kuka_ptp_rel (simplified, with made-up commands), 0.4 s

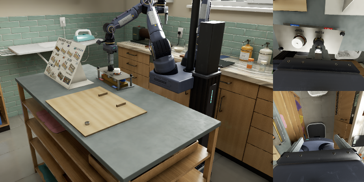R joints -42 10 -3 90 -15 92 39, 348 -81 366, 0 0 -100, 0 -100 0, 110. L joints -35 52 -100 113 47 64 8, 339 405 139, 0 0 -100, 100 -7 0, 21. Torso joints 562. Base. Camera -947 1272 563, 70 -60 -38, -65 -76 1

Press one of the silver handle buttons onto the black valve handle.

L: PTP_REL {A1 0.47, A2 0.25, A3 1.17, A4 0.83, A5 0.83, A6 -1.29, A7 -0.43}
L: GRIP(10.9)
